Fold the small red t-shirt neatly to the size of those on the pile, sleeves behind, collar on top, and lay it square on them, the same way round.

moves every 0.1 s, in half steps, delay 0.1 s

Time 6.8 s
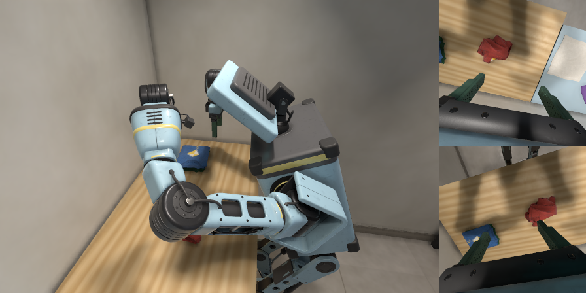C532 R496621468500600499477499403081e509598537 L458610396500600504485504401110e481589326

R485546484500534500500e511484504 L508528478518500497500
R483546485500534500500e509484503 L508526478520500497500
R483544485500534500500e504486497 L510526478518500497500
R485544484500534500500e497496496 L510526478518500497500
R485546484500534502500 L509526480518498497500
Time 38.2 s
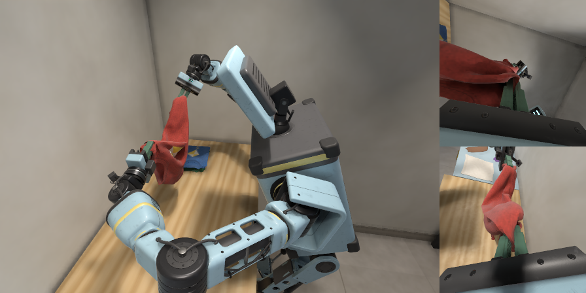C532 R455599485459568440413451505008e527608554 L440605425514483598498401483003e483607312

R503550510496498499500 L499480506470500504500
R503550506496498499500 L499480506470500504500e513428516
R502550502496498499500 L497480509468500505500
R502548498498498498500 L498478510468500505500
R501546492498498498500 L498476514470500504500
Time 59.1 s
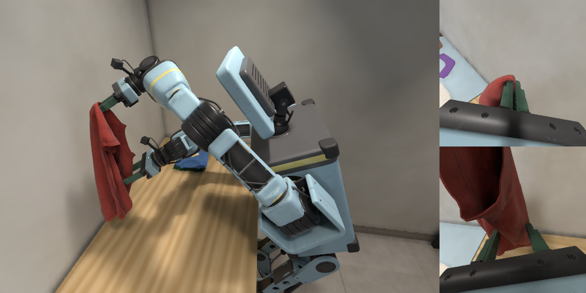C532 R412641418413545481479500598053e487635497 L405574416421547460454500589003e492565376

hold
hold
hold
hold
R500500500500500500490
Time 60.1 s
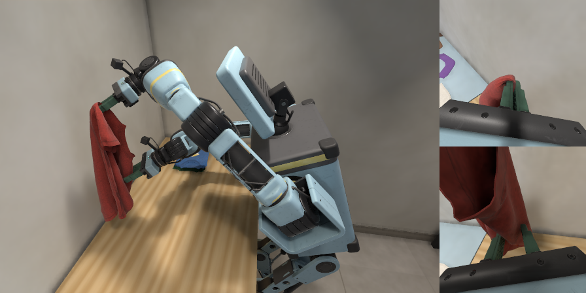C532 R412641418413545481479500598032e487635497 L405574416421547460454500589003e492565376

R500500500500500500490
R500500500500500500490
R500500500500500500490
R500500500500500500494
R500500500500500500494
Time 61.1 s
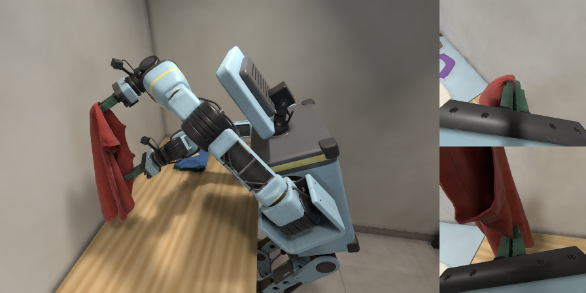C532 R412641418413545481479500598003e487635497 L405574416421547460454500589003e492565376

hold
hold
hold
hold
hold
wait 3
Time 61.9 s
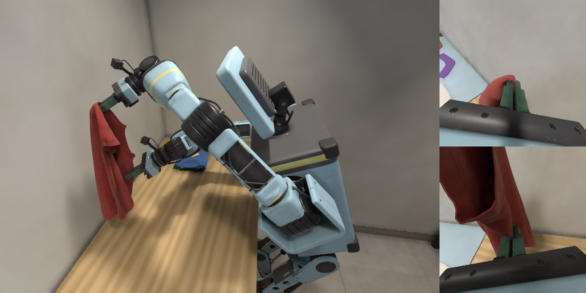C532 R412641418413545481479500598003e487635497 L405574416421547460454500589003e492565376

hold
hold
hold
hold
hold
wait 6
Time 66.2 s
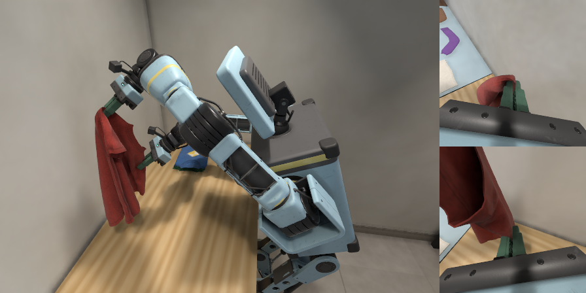C532 R422637432422557477459481589003e491626513 L413575408431563464443482580003e492562366

R528482536517486491500 L523510480521490493500
R527482534519484491500 L521510481521488493500
R527480532519484493500 L521512481521488493500
R527478532517484493500 L524514482521490493500
R527476532517484491500 L524514484521490495500
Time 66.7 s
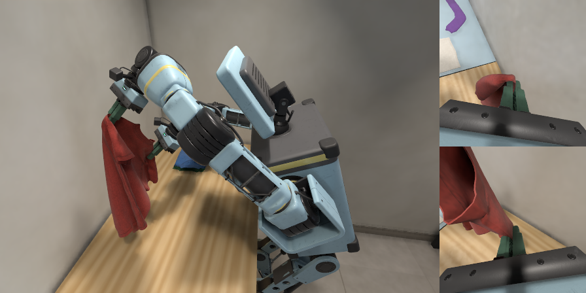C532 R430631441429566477446469578003e494620522 L419578403438573471434471569003e492562356

R527476532519484491500 L524516484521490495500
R527476532519484493500 L524516486519490493500
R527474530519486493500 L525516488521490493500
R526472528519486493500 L525518490521490493500
R526470526517484491500e515466516 L527520488521490493500
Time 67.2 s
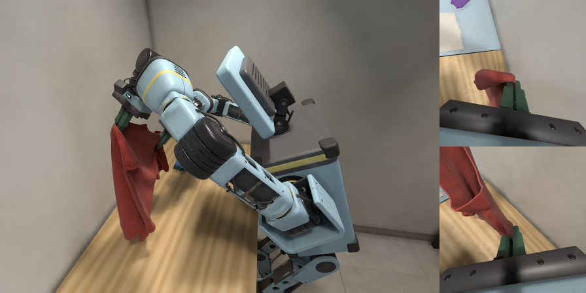C532 R437624450437575480433461563003e498612527 L426582399445581481426463556003e492563346

R526470526517484491500 L527522490521488493500
R526468526519484493500 L525522492521488493500
R524468527519486493500 L525522494519490493500
R524468523519486491500 L526522496519490493500
R525466520517484491500 L526524498521490493500
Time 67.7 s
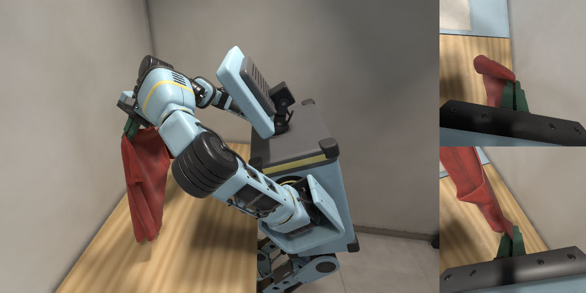C532 R444616457445582484422457546003e501603529 L433588397451587492419458540003e493566336

R525466520517484493500 L526524500521490493500
R523466521519484493500 L526524500521490493500e493524465
R523464517519484493500 L527524502521490493500e491526467
R522464515519486493500e511460494 L527526502521490493500
R524464513519486493500e519446495 L527526504521490493500
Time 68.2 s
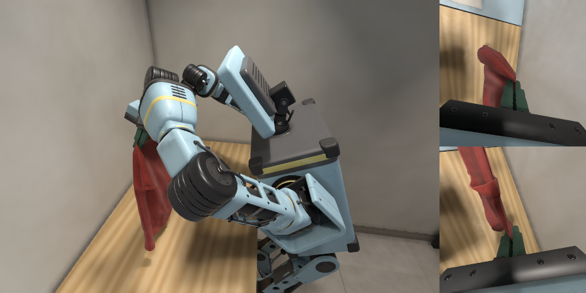C532 R450606462452588492414456526003e503595528 L440595397457590505413457524003e492571327

R522462513517486493500e521446495 L527524506519490493500
R518470511513488494500e518460495 L523518507516492496500
R514482510509492495500e514472496 L515514504512494496500
R507488505506496497500 L509506503
hold
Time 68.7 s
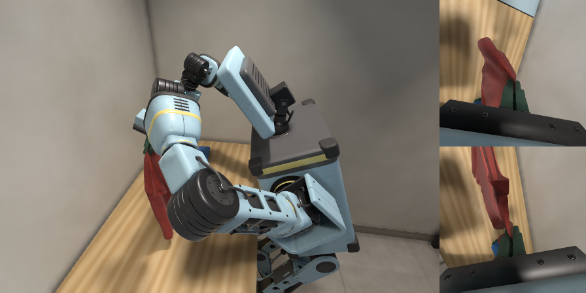C532 R455599464457590497410458513003e508585527 L446599398460590514410458513003e492574321

hold
hold
hold
hold
hold
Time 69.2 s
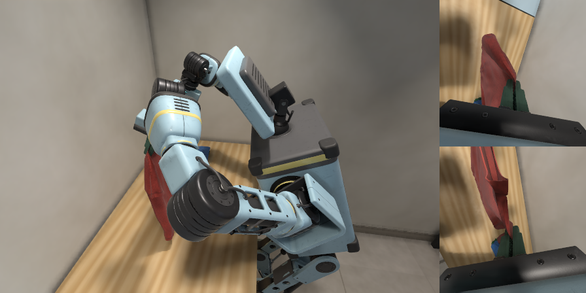C532 R455599464457590498410458513003e508585527 L446599398460590514410458513003e492574321

hold
hold
hold
hold
hold
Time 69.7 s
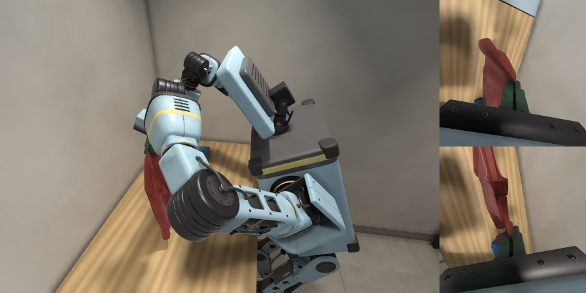C532 R455599464457590498410458513003e507585527 L446599398460590514410458513003e492574321

hold
hold
hold
hold
hold
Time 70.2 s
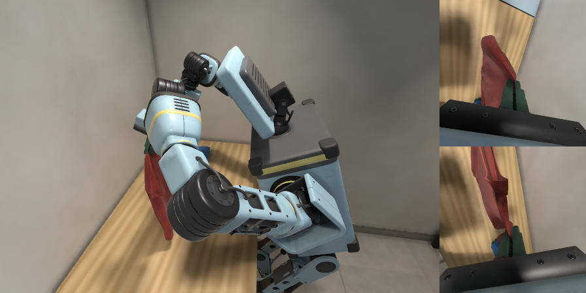C532 R455599464457590498410458513003e507585527 L446599398460590514410458513003e492574321

hold
hold
hold
hold
hold
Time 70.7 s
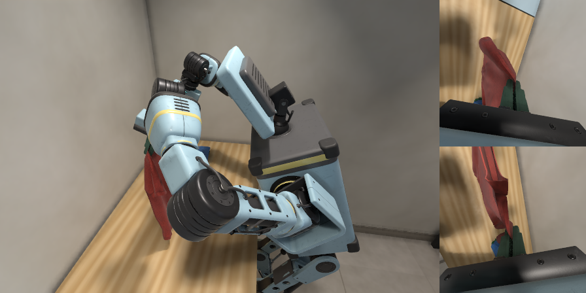C532 R455599464457590498410458513003e507585527 L446599398460590514410458513003e492574321

hold
hold
hold
hold
hold
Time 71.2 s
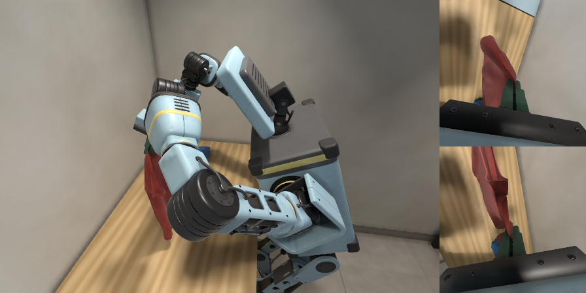C532 R455599464457590498410458513003e508585527 L446599398460590514410458513003e492574321

hold
hold
hold
hold
hold
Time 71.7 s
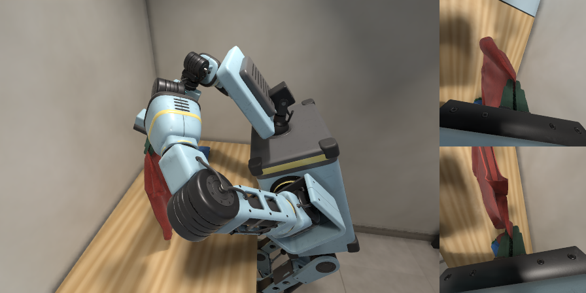C532 R455599464457590498410458513003e508585527 L446599398460590514410458513003e492574321

hold
hold
hold
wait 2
B499500500
B496500500
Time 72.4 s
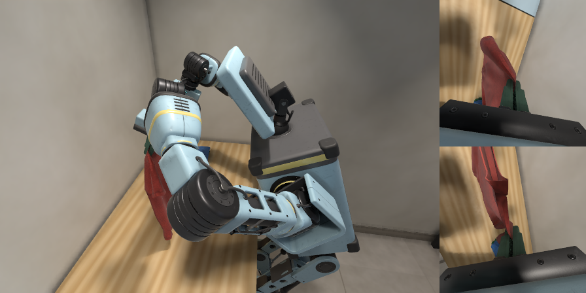C532 R455599464457590498410458513003e508585527 L446599398460590514410458513003e493574321

B489501500
B479501500
L506498497 B469500500
B461500500
B454500500
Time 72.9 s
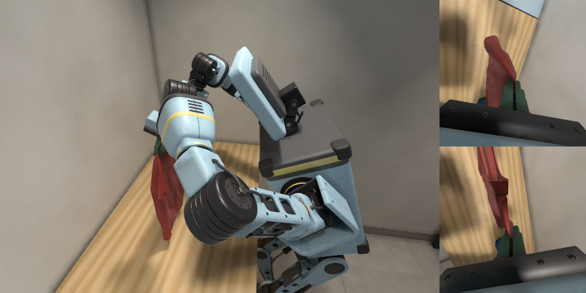C532 R467599462457590498410458513003e520585525 L458599396460590514410458513003e505574319

B447501500
B441501500
L504498497502500500500 B437501500
B434501500
B432501500
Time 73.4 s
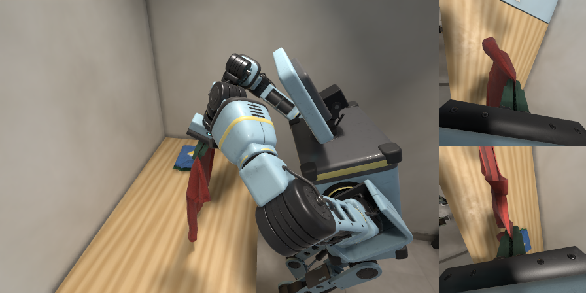C532 R499599457457590498410458513003e552585520 L490599391460590515410458513003e537575314

B431500500
B432500500
B434501500
B438501500
B442501500
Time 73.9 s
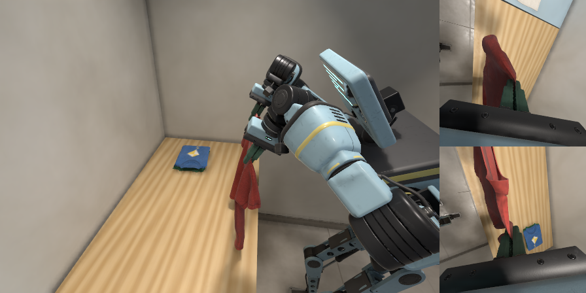C532 R536599452457590498410458513003e588585514 L527599386460590515410458513003e573575308

B448500500
B454500500
B462500501
B470501500
B479501500
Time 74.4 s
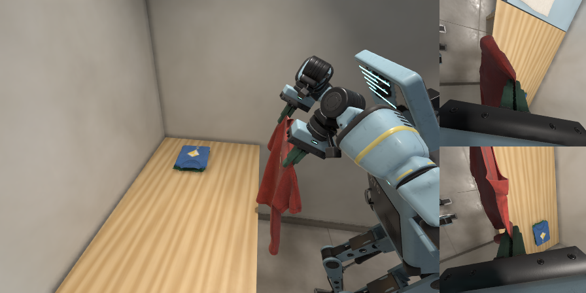C532 R560599448457590497410458513003e612585511 L551599382460590515410458513003e597575305

B489500500
hold
hold
hold
hold
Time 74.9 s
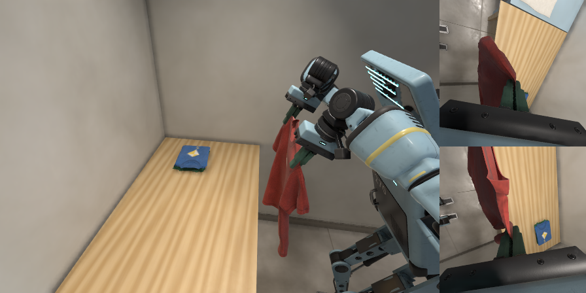C532 R561599448457590497410458513003e614585510 L552600382460590515410458513003e599575305

L504498499
hold
hold
hold
hold
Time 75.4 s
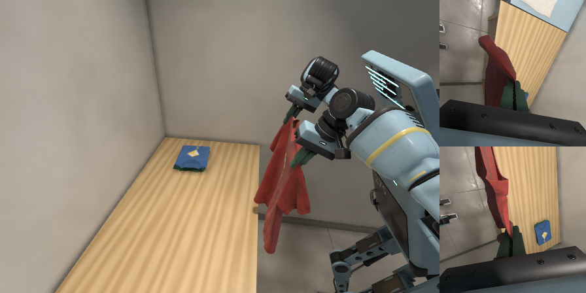C532 R561599448457590497410458513003e614585510 L552599382460590515410458513003e600575305

hold
hold
hold
E500510
E500534
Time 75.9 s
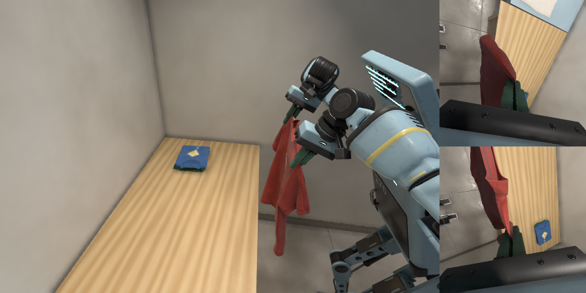C532 R562599448457590497410458513003e614585510 L553599382460590515410458513003e600575305

E500562
E500579
E500575
E500551
hold
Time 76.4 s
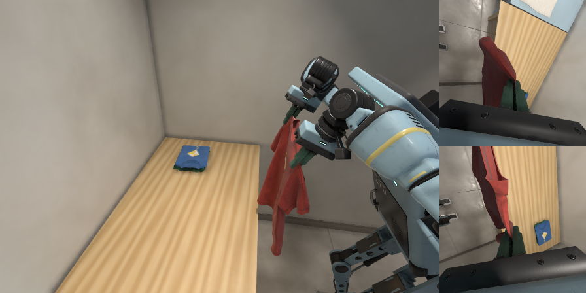C532 R562599448457590497410458513003e614585510 L552599382460590515410458513003e600575305

hold
hold
hold
hold
hold
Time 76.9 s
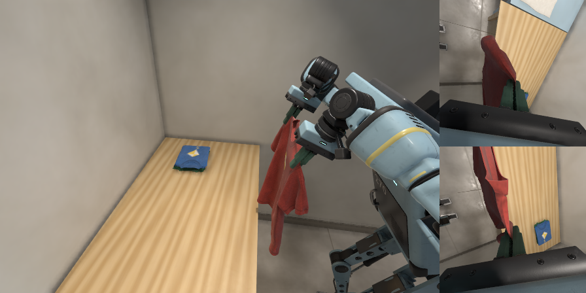C532 R562599448457590497410458513003e614585510 L553599382460590515410458513003e600575305

hold
hold
hold
hold
hold
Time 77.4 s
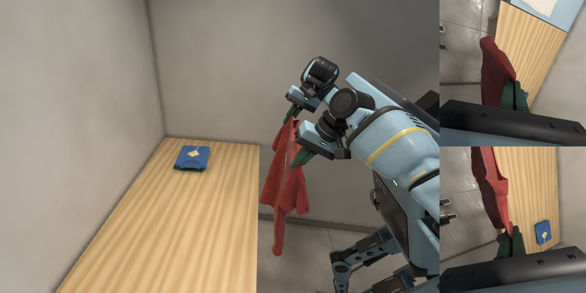C532 R562599448457590497410458513003e614585510 L553599382460590515410458513003e600575305

hold
hold
hold
hold
hold
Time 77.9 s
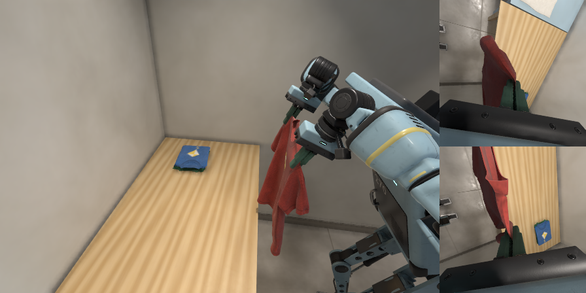C532 R562599448457590497410458513003e614585510 L553599382460590515410458513003e600575305

hold
hold
hold
hold
hold
hold
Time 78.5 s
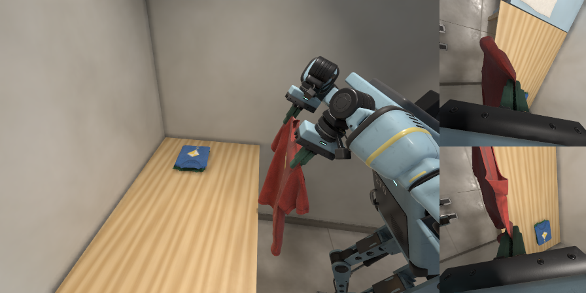C532 R562599448457590497410458513003e614585510 L553599382460590515410458513003e600575305

hold
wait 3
R500502500 L500502500
R500512500 L500512500
R498524502500500498500e505500507 L498524500500500498500
R496538503e510500513 L496538503
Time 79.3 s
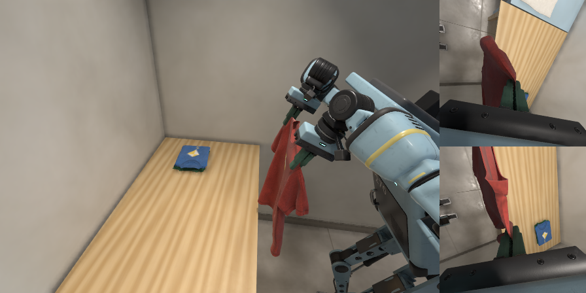C532 R561602448458591497410458513003e615585511 L552602382460591514410458513003e599575304

R496548503499500496500e504510514 L496550503499500496500
R496554503 L496554503
R497554505499500496500 L496552503499498496500
R497556505 L498556500
R496552503499500496500 L496554503497500496500
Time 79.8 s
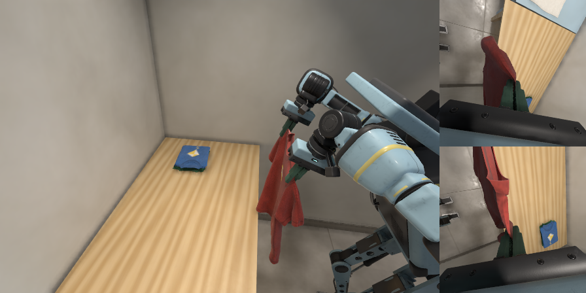C532 R560616449461592497409461513003e615591515 L551616383463592514409461512003e596581303

R496552503501500496500 L496554503
R494554503501500496500 L496556503499500496500
R496554503499500496500 L496554501499500496500
R496554503 L498554500499500496500
R497554505499500496500 L498554502499500496500e492514501
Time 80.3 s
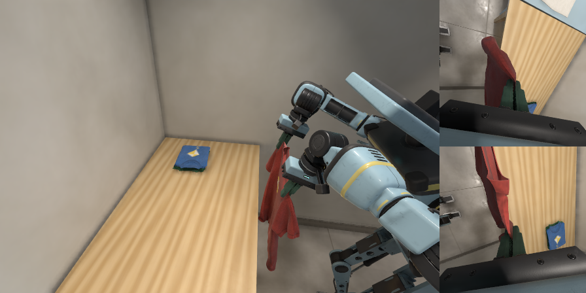C532 R559631449464593497407464513003e613598517 L550631383466593513407465513003e593587302

R497554505e499520508 L496554503
R494552503499500496500 L494552503499498496500
R494554503499500496500 L494554501499498496500
R490554503499500496500e492534501 L490554501497500496500
R488552504499500496500e490536498 L488554502497500494500
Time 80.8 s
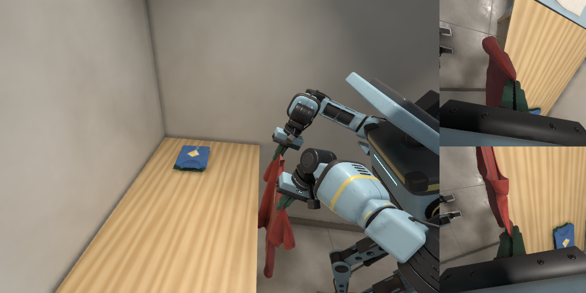C532 R558646450467595497406468513003e612605518 L549646384469594511406468513003e590592304

R484550504499500496500 L486550504
R482552505499500494500 L484552502499500496500
R480548503499500494500 L480548503499500494500
R478548503499500494500 L478550501499500494500
R474546504499500494500 L474548504499500494500
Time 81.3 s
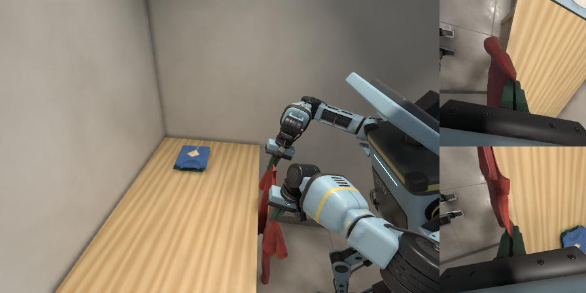C532 R553660451472596497405473513003e609613517 L544660385474596510405473513003e585599307

R472546504499500494500 L472546504499500494500
R470544504499500494500 L470544502499500494500e487518520
R470544504499500494500 L470544502499500494500
R470544502499500494500 L470542504499500494500
R470546504499500494500 L472546504499500494500
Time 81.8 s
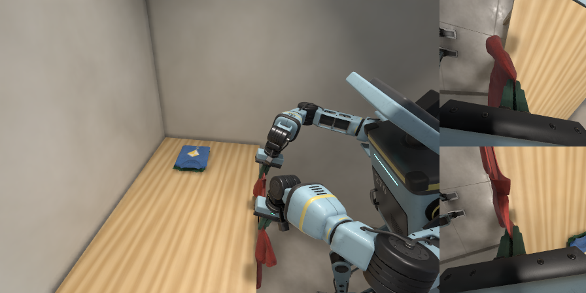C532 R545672452479598496403479513003e606619513 L536672386480598510403479514003e581605312

R470542504499500496500 L470544502499500496500
R470542504497500496500 L470544502499500494500
R472544504497500494500 L472544504499500494500
R472542504499500494500 L472542504499498494500
R476534502499500496500 L476534502
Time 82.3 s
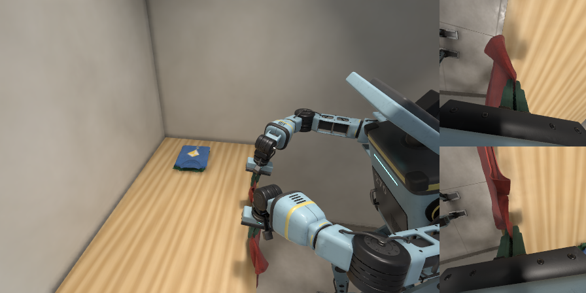C532 R537684454484599495402485513003e603626507 L528684387486599509402485513003e578613319

R484524500499500496500 L482524503500500498500
R492512501 L492512501
R498504500
hold
hold
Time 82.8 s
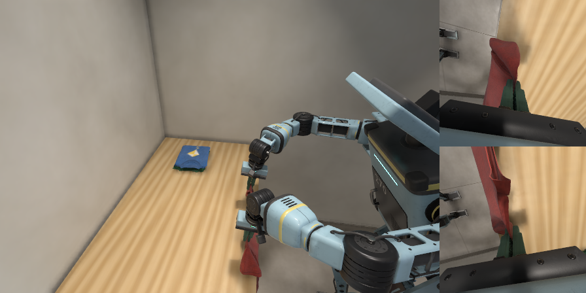C532 R535688454486599495402486513003e601627505 L526688387487599509402486513003e577616321

hold
hold
R498498502
L498500500
hold
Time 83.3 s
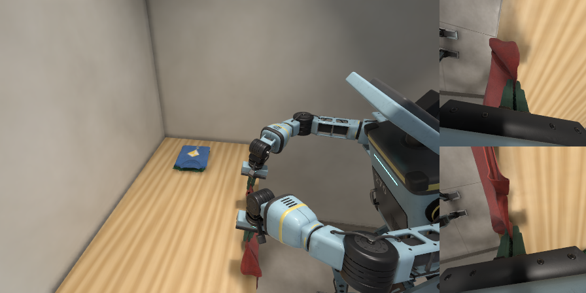C532 R534687454486599495402486513003e602627505 L525687387487599509402486513003e577616321

L500500502
hold
hold
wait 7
B503500500
B510500500
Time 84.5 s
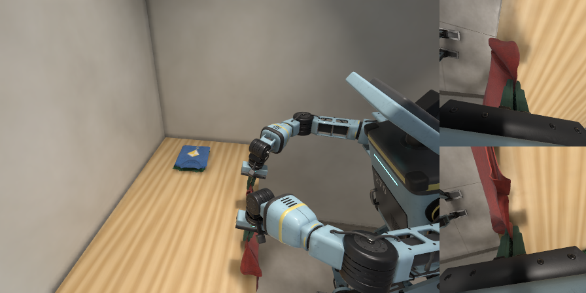C532 R534687454485599495402486513003e601627505 L525687388487599509402486513003e577616321

B520500500
B530500500
B538500500
R496502501 B546500500
B552500501
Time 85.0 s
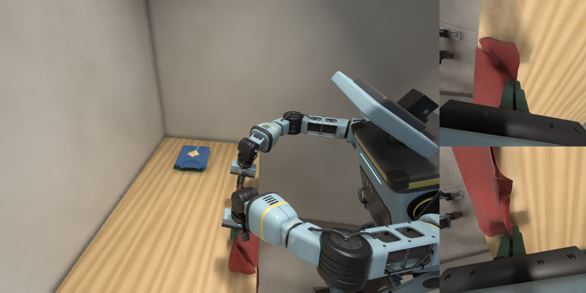C532 R517687456485599495402486513003e584627507 L508687390487599509402486513003e560616324

B558500501
B562500500
B566500500
B568500500
B569500501
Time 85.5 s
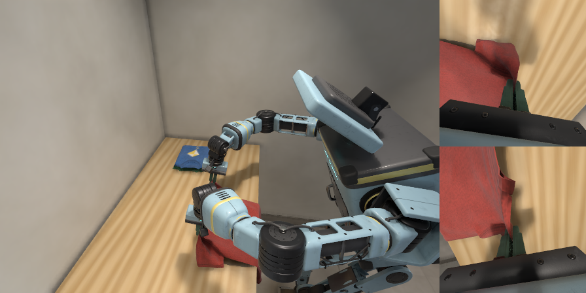C532 R483687461486599495402486513003e550627512 L474687394487599509402486513003e526616328

B568500501
B566500500
B563500500
B559500500
B553500501
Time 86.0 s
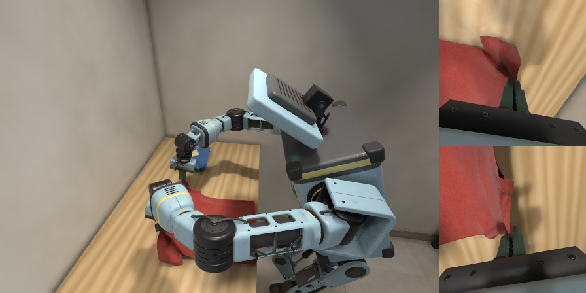C532 R447688466486599495402486513003e515627517 L439688399487599509402486513003e491616333

B546500501
B539500500
B531500500
B522500500
B512500500
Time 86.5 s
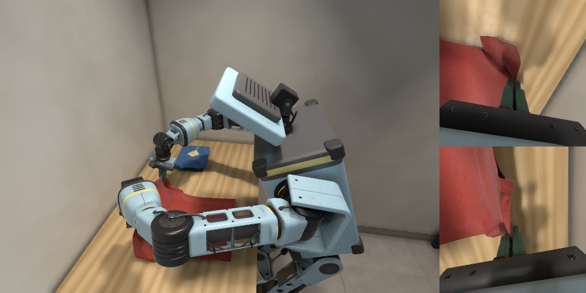C532 R427688468486599495402487513003e495627519 L419688402487599509402486513003e471616336

hold
hold
hold
hold
hold
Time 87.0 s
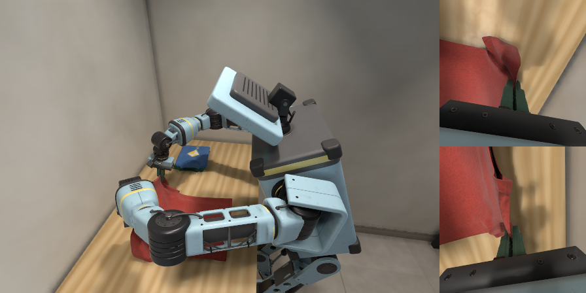C532 R427687468486599495402486513003e494627519 L419687402487599509402486513003e471616336

hold
hold
hold
hold
hold
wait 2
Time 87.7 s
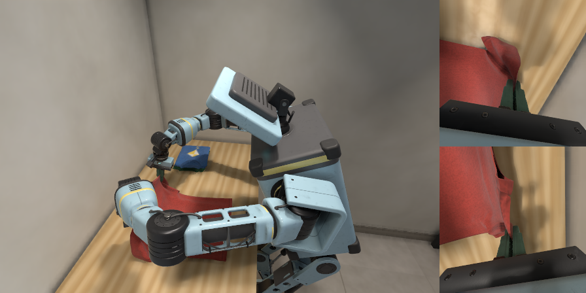C532 R427687468486599495402486513003e494627519 L418687402487599509402486513003e470616336

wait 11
R498506500 L496506501
R494512501500500498500 L494512501500500498500
R490520501499500496500 L490520501499500496500
R486524502 L486524500499500496500
R486528500499500496500 L484526500499500496500
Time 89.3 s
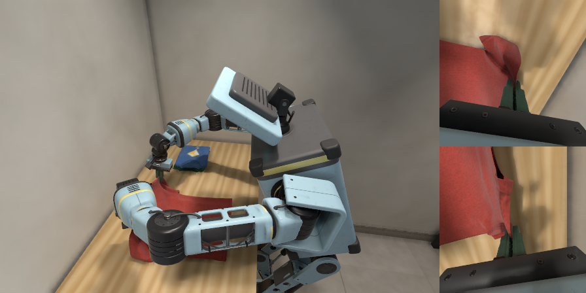C532 R425691468487599495402488513003e493629517 L416691402489599509402488513003e470618338

R486526502 L484526502
R486526502499500496500 L486526502499500496500
R486526502 L486526502
R488526500499502496500 L486526502497500496500
R488526502 L486526502497500496500
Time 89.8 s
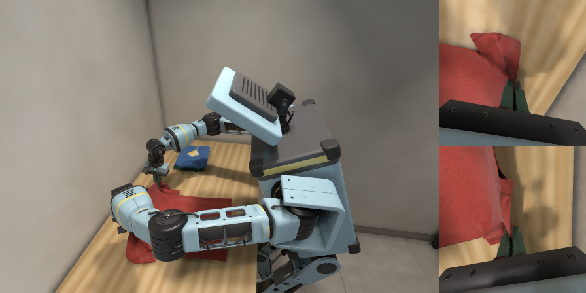C532 R421699469491599495401492514003e491633511 L412699403493599508401492513003e469624344

R488526502497500496500 L486526502499500496500
R488528502 L486526502499500496500
R488528502499500496500 L488528502499500496500
R488528502499500496500 L488528502499500496500
R488528500499500496500 L488528500499500496500
